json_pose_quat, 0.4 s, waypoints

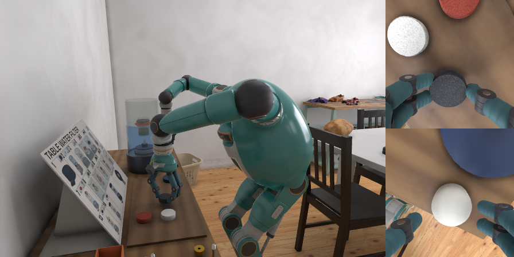R 393 -276 64, 0 0 -100, 53 -85 0, 63, tips 0 -41 146, 12 39 147, -12 39 147. L 463 309 41, 1 1 -100, 76 -65 0, 35, tips 0 26 145, 12 -25 146, -12 -26 147. Base. Camera 515 1054 438, -19 -95 -23, -98 20 -2
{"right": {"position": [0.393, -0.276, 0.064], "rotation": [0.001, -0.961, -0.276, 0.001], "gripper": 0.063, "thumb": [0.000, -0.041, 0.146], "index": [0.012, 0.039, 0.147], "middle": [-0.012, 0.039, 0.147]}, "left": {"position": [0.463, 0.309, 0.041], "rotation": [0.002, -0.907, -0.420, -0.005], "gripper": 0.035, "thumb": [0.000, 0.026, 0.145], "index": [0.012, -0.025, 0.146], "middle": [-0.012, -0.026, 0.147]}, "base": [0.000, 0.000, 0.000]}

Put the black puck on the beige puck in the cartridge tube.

{"right": {"index": [0.012, 0.040, 0.147]}, "left": {"position": [0.477, 0.214, 0.170], "rotation": [-0.006, -0.951, -0.307, -0.029], "gripper": 0.020, "thumb": [0.000, 0.017, 0.143], "index": [0.012, -0.019, 0.144], "middle": [-0.012, -0.018, 0.145]}}
